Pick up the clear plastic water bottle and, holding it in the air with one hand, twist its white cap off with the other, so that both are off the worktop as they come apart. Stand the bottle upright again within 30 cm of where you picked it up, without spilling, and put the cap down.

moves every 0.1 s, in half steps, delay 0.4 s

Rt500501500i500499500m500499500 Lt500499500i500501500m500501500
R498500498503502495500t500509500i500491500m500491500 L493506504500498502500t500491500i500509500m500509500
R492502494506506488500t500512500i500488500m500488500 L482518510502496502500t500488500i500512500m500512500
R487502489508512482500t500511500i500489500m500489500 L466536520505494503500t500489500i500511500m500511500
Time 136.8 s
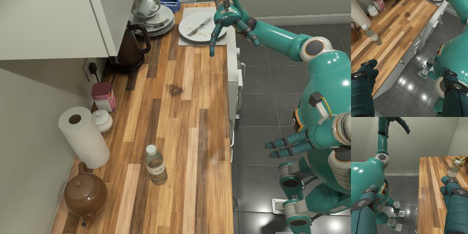C550 R530663457511541410401507491126t500425646i512574647m488574647e555702536 L554652355474583549590502545126t500575645i512426647m488426647e610654290

R482504486513518475500t500508499i500490499m500490499 L445552531510490506500t500491500i500511500m500511500e494514491
R480504484514520470500t500507500i500489500m500489500 L436562535510488508500t500493500i500511500m500511500
R480504484514522470500t500506500i500489500m500489500 L434564535510488510500t500494500i500511500m500511500
R482504484514522470500t500506500i500488500m500488500 L433566538510486510500t500494500i500504500m500504500
R482502482514522470500t500507500i500490500m500490500 L429568540512486510500t500494500i500504500m500504500
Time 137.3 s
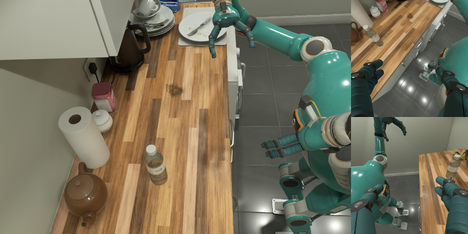C550 R528663455510544411402518498107t500437646i512561647m488561647e554700535 L549657358470581550588503548108t500563646i512438647m488438647e608656289

R480504482512522473500t500507500i500496500m500496500 L427570541512486510500t500500501i500504500m500504500
R480504482512524473500t500508500i500496500m500496500 L425572541510486510500t500486501i500516500m500516500
R480504484512524473500i500500499m500500499 L426572537510484510500t500498500i500501500m500501500e457496501
R480504484512524473500t500507500i500490499m500490499 L427570529512484510500t500490499i500505500m500505500e456498504
R482504484512526473500t500501500i500499500m500499500 L425570511513486511500t500504499i500493500m500493500
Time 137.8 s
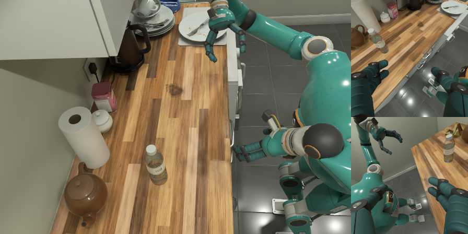C550 R522665450506554416414545523080t500448646i512545647m488545647e553690534 L528677370457572554580504559087t500554646i512450647m488450647e603658288

R482504482512526473500t500503499 L422570489513486511500t500503499
R482504482511526475500t500501500 L422570472513484511500
R480504482511528475500 L422570464512484510500
R480502484511528475500 L425568466510486510500
R480504482511528475500 L425564468510486510500
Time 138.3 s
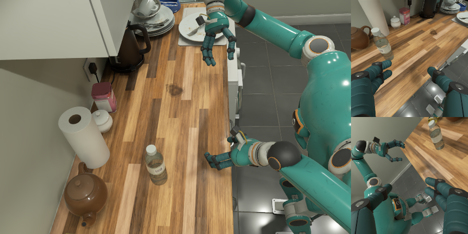C550 R517666446502563422436561548070t500454646i512541647m488541647e550683530 L508696375444562555572504570079t500549646i512453647m488453647e591659288

R482504482509528477500 L428558479510486508500e443612474
R482504482509530477500 L430556497510486508500
R482504486510526479500 L440544514508490506500
R485504489507520484500 L457532518503492503500
R492500494504514491500 L476514513
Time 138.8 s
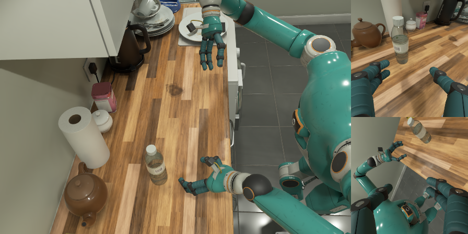C550 R512667442498570428464566565070t500456646i512543647m488543647e548678526 L490711368433552553563501578083t500551646i512451647m488451647e582669285

L491506506500498502500
hold
hold
R500500500500502498500i500499500m500499500 L498500502
R500500500498518484500t500509500i500491500m500491500 L486510509
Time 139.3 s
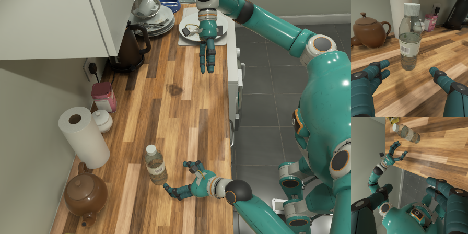C550 R508668439495574433487566574070t500456646i512543647m488543647e546673522 L478720371428547551558500582083t500551646i512451647m488451647e568696284

R500500500498538466500t500512500i500488500m500488500 L468522520
R498500500496558448500t500512500i500489500m500489500 L452532531
R498500500495572433500t500505499i500496499m500496499 L445538537
R500500502494580428500t500517495i500486497m500486497 L449536536
R500500502496582427500t500506498i500496499m500496499 L456528532500500500500
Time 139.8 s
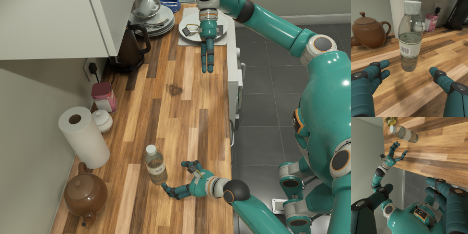C550 R508668439495574433505567574058t500462646i512537647m488537647e547672523 L474722373428547551558500582083t500551646i512451647m488451647e564701286

R500500500496580425500t500515496i500489498m500489498e516474507 L468520523
R500500500496580425500t500493503i500505502m500505502 L479516515t500494500i500503500m500503500
R500500500496582427500 L489508507500500500500t500486500i500511500m500511500
R500500500496582427500t500490503
R500500500494582428500i500503500m500503500 Li500511500m500511500
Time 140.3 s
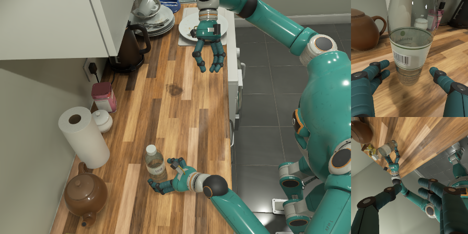C550 R508668439495574433580543542032t500476643i512525645m488525645e550669524 L463730382428547551558500582083t500551646i512451647m488451647e554713295

R500498500494580428500 L500500500i500505500m500505500
R500500500496580425500 Lt500497500i500505500m500505500
R500500500496578427500 Lt500494499i500504499m500504499
R500500500495566440500 Lt500482496i500513497m500513497
R500500502496550456500 Lt500472492i500521495m500520495
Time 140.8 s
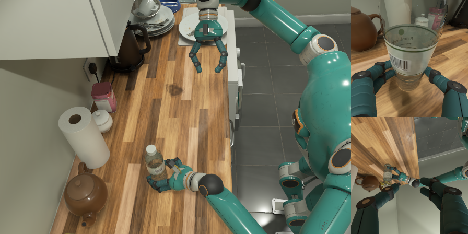C550 R508668439495574433589473463044t500469646i512530647m488530647e554662526 L460731383428547551558500582058t500538646i512462647m488462647e551715297

R500500502499528476500 Lt500476493i500518496m500518496
Lt500480495i500517497m500516497
Lt500487497i500512498m500512498
Lt500486497i500514498m500513498
R500500500500500500500 Lt500474492i500523495m500522495
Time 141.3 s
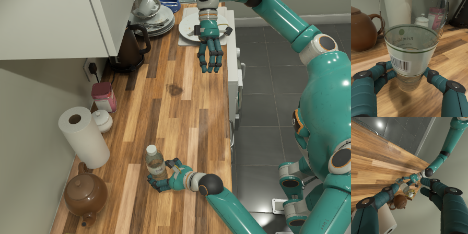C550 R508668439495574433538439430044t500469646i512530646m488530646e557658527 L460731383428547551558500582050t500533645i512465646m488466646e551715297

Lt500464485i500531491m500530491
hold
Lt500462483i500532490m500531490
Lt500463484
Lm500531490
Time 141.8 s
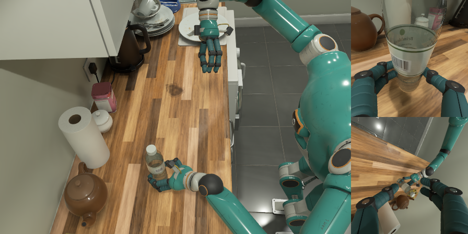C550 R508668439495574433537439430044t500469646i512530646m488530646e557658527 L460731383428547551558500582047t500532645i512467646m488468646e551715297

R500500498 L500498500
R492502492505504497500 L500492500
R482504484509512496500 L500482500
R472506474515518495500 L502470502498502500500
R464510467519522492500 L507462511497502503500
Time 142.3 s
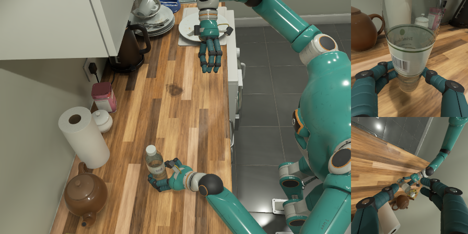C550 R508668439495574433537439430044t500469646i512530646m488530646e557658527 L460731383428547551558500582045t500530644i512468646m488468646e551715297

R461510464519524492500e481466441 L514464528492504508500
R461510464519526494500e482466436 L525472546487508513500
R462508466520526496500 L531480557483512516500
R462510466520526496500 L534486562481512517500
R459510464518528498500 L532488562481512517500
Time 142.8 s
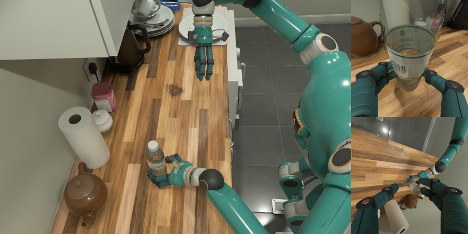C550 R500670432490583445520448417044t500469646i512530646m488530646e551652515 L462724386428547551559504580044t500530644i512469646m488468646e549712298

R459508464518528498500 L529490557483510514500
R461508464518528498500 L521490540488508511500
R463510465518526500500 L514494526494506508500
R469508470515522501500 L507498513
R477504479510516500500
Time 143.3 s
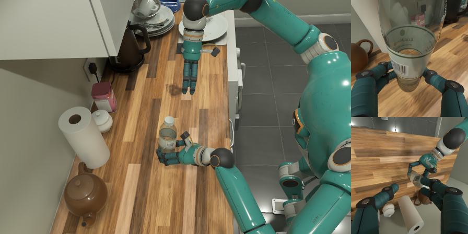C550 R490672424483591462499462408044t500469646i512530646m488530646e547647500 L470720400426544551565524572044t500530644i512469646m488468646e544713304

R488504490504510501500
hold
R500498500
R500498500 L500498500498500500500
hold
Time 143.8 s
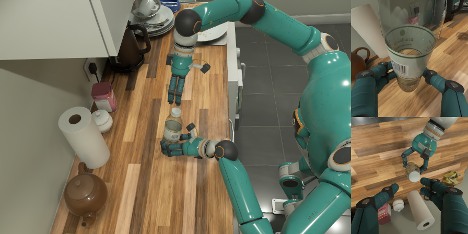C550 R482674417479595479479474406044t500469646i512530646m488530646e544645479 L472719405426543552566531569044t500530644i512469646m488468646e540714307

hold
R502510491502498502500 L502500500
R504524483503494503500
R501538477505494503500
R497544478503496503500
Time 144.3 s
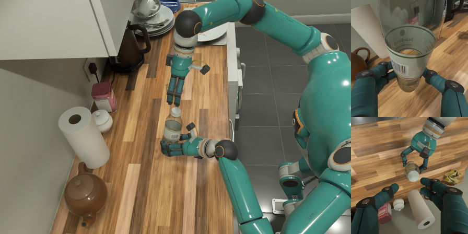C550 R481674416478595479479474406044t500469646i512530646m488530646e544644479 L472719405426543551566531569044t500530644i512469646m488468646e540714307

R496538484
R496526493500498500500
R497512497
hold
hold
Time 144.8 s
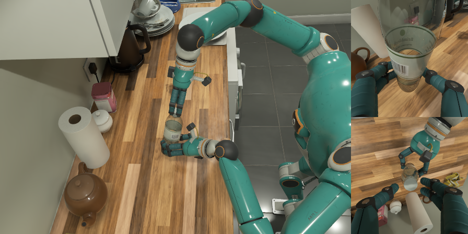C550 R481683411476595480483476404044t500469646i512530646m488530646e543647478 L472719405426543551566531569044t500530644i512469646m488468646e540714307

hold
R500498502
Rt500505500i500496500m500496500
R502496500
R502498500t500505500i500495500m500495500
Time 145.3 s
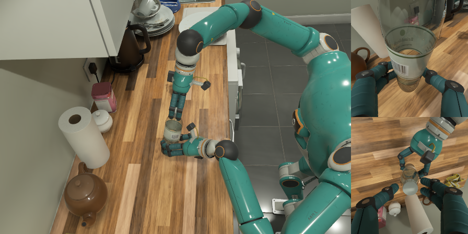C550 R481685411476595480484476404044t500469646i512530646m488530646e542648478 L472719405426543551566531569044t500530644i512469646m488468646e540714307

Rt500506500i500496500m500496500
Rt500505500i500496500m500496500
Rt500506500i500496500m500496500
Rt500506500i500496500m500496500
Rt500506500i500496500m500496500
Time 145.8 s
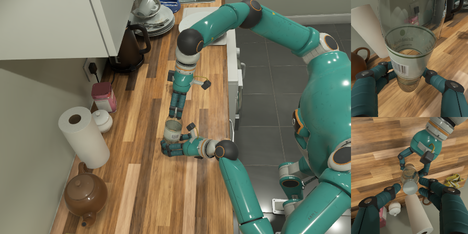C550 R481685411476595480484476404034t500475646i512526646m488526646e542648478 L472719405426543551566531569044t500530644i512469646m488468646e540714307

Rt500500499i500496500m500501500
Rt500502499i500501500m500499500
Rt500516494i500490497m500489497
Rt500530486i500480492m500478492
Rt500538478i500471487m500470487 Lt500465485m500531489
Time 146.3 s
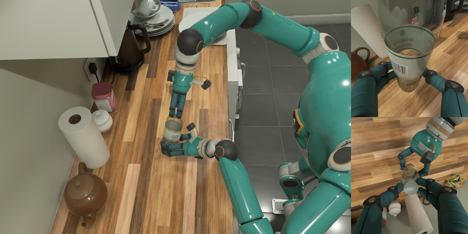C550 R481685411476595480484476404025t500480646i512521646m488523647e542648478 L472719405426543551566531569044t500530644i512469646m488468646e540714307

Rt500536478m500470486 L500500500
Rm500469486
Ri500471487
Rt500534479
R500498500500498502500
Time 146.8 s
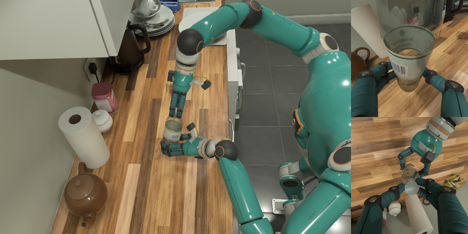C550 R481685411476595480484476404020t500484645i512520646m488522646e542648478 L472719405426543551566531569044t500530644i512469646m488468646e541714307

R500498500505486503500
R500498500508470506500
R500500500508466506500
R500500500508468506500
R500498500508472506500
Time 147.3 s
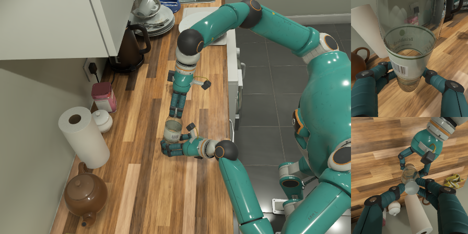C550 R481685411476595480488477403020t500484645i512520646m488522646e542648478 L472719405426543552566531569044t500530644i512469646m488469646e541714307

R500498500507478505500
R500498500505482503500
R500498500505484503500
R502498500505484505500
R502498500505484505500
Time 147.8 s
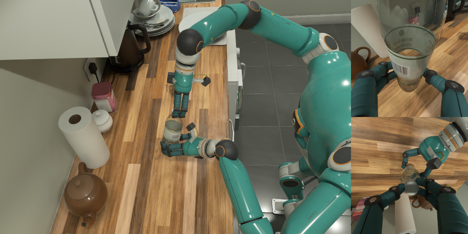C550 R481685411476595480513483402019t500484645i512520646m488521646e542649478 L472719405425543551565531570044t500530644i512469646m488469646e540714307

R500498500505484503500
R500498500505484503500
R500500500505482503500
R500498502503482503500 Lm500529491
R500498502505482503500
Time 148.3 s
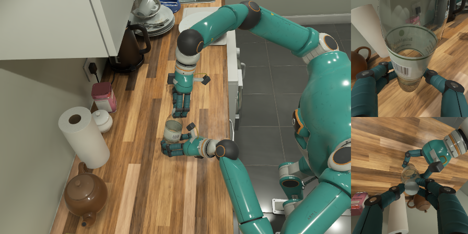C550 R481685411476595480525487404019t500484645i512520646m488521646e541649478 L472719405425543550564530570044t500531644i512470646m488470645e540714308

R500498500505480505500
R502498498508476506500
R500500500508474506500
R500498500505482503500
hold
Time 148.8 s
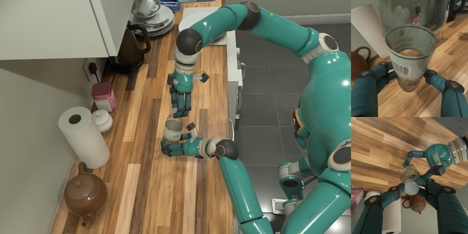C550 R481685411476595480538490408019t500484645i512520646m488521646e541650478 L472719405425543550564530570044t500530644i512470646m488469645e540714308

hold
hold
hold
hold
hold
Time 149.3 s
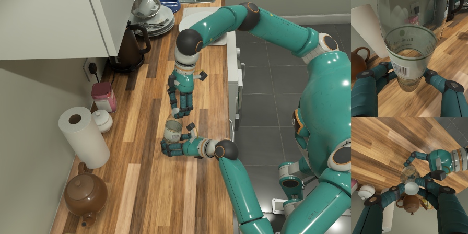C550 R481685411476595480550494413019t500484645i512519646m488521646e541650478 L472719405426543551566531569044t500530644i512470646m488469646e540714307

hold
R500496500506472507500t500533480i500471486
R500496500513444513500
R500496502520424516500
R500498500523410519500
R498496498523404521500
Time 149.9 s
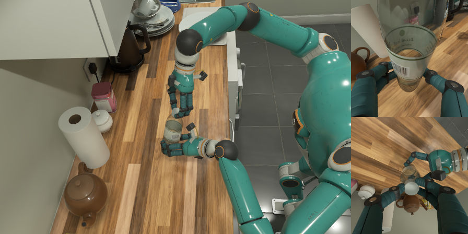C550 R481685411476595480552495414019t500484645i512519646m488521646e541650478 L472719405426543551566531569044t500530644i512470646m488469646e540714307

R498496500525402521500
R500496500525402521500
R500498500525402521500
R500498500523402521500
R502496500523402521500
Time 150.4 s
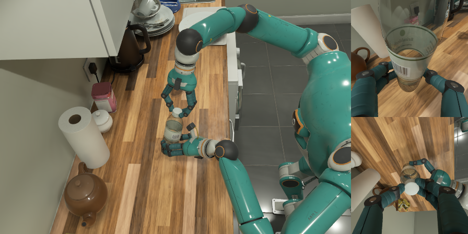C550 R480684411476595480593517468019t500484645i512519646m488521646e540652478 L472719405426543551566531569044t500530644i512470646m488469646e540714307

R502496500526402523500
R502496498526402523500
R502498498523402521500
R500498498523402521500
R502496500525402521500e502498500
